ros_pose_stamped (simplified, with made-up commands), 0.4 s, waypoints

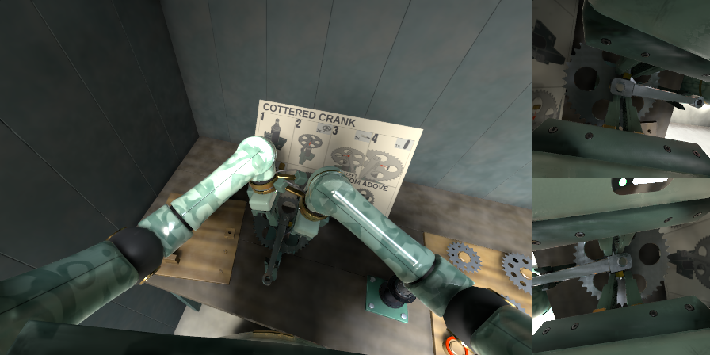R 404 -43 116, 13 23 -96, 98 -20 9, 15. L 416 12 118, -20 -21 -96, -97 21 15, 7. Base. Head 5 52. Camera 106 7 692, 61 5 -79, 9 -100 0
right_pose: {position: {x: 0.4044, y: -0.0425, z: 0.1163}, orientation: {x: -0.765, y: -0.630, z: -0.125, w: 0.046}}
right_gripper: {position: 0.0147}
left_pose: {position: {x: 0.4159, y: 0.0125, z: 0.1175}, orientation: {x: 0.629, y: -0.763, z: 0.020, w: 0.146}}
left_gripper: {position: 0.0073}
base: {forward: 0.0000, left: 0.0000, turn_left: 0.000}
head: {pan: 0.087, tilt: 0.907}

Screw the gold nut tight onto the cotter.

right_pose: {position: {x: 0.4044, y: -0.0421, z: 0.1163}, orientation: {x: -0.764, y: -0.630, z: -0.127, w: 0.052}}
right_gripper: {position: 0.0091}
left_pose: {position: {x: 0.4158, y: 0.0127, z: 0.1172}, orientation: {x: 0.630, y: -0.763, z: 0.020, w: 0.145}}
left_gripper: {position: 0.0000}
head: {pan: 0.082, tilt: 0.906}
